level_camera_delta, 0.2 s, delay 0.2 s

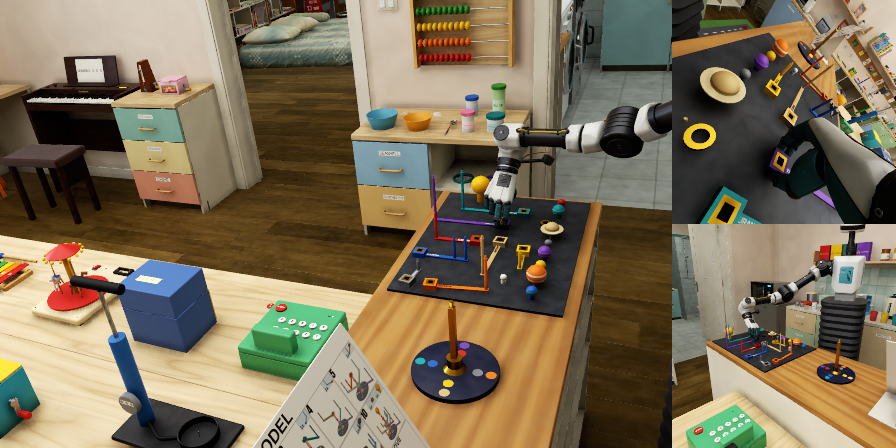R 359 870 1552, -11 99 5, -42 0 -91, 26, tips 15 26 124, 24 67 125, 6 67 125, -10 41 58, -22 41 52. Base. Camera 894, -6 46 88, 99 13 0

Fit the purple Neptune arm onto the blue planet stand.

R498467498501501501485t503530489i498485496m499485494r500500499l500500500 B500500500
